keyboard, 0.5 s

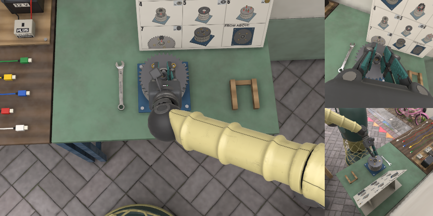R 1 927 351, -3 64 76, 100 0 4, 22. Camera 1115, 0 97 26, 100 0 0

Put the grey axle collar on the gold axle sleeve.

> d2 f10 w19 x22
